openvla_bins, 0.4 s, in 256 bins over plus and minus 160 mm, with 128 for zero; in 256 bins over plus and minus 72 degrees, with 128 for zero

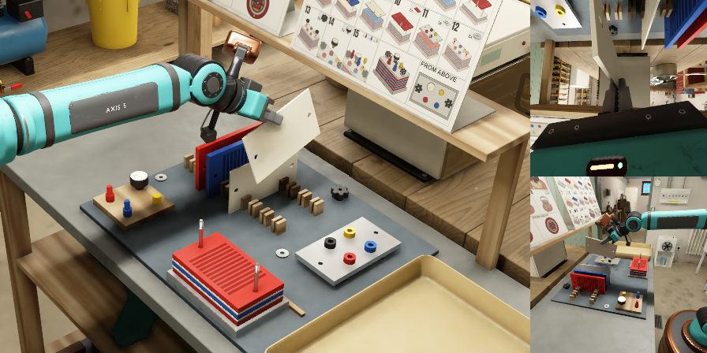R 19 -116 1750, 63 26 73, -69 -25 68, 3. Base. Camera 1146, 5 -82 -56

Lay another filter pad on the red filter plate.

112 155 88 120 138 80 0 128 128 128
